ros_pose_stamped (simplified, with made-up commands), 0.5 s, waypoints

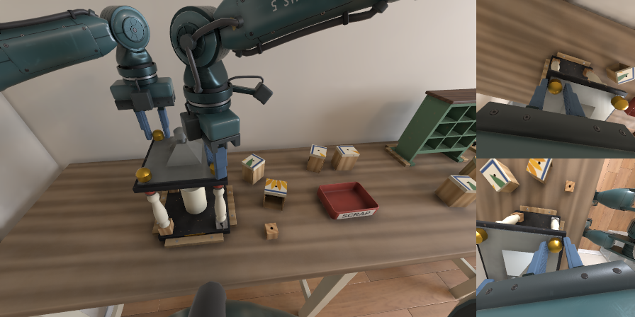R 393 -3 218, -1 -1 -100, -94 -35 1, 31. L 530 133 218, 0 0 -100, 7 -100 0, 31. Base. Head -7 39. Camera 114 -11 458, 77 -9 -63, -12 -99 0
right_pose: {position: {x: 0.3928, y: -0.0027, z: 0.2177}, orientation: {x: 0.822, y: -0.569, z: -0.001, w: 0.004}}
right_gripper: {position: 0.0309}
left_pose: {position: {x: 0.5297, y: 0.1326, z: 0.2176}, orientation: {x: 0.999, y: 0.033, z: 0.000, w: 0.001}}
left_gripper: {position: 0.0308}
base: {forward: 0.0000, left: 0.0000, turn_left: 0.000}
head: {pan: -0.122, tilt: 0.680}

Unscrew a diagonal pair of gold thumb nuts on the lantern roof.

right_pose: {position: {x: 0.3926, y: -0.0022, z: 0.2177}, orientation: {x: 0.976, y: -0.217, z: -0.004, w: 0.001}}
right_gripper: {position: 0.0199}
left_pose: {position: {x: 0.5299, y: 0.1331, z: 0.2173}, orientation: {x: 0.912, y: 0.410, z: 0.000, w: 0.001}}
left_gripper: {position: 0.0199}
base: {forward: 0.0000, left: -0.0001, turn_left: 0.000}
head: {pan: -0.120, tilt: 0.680}
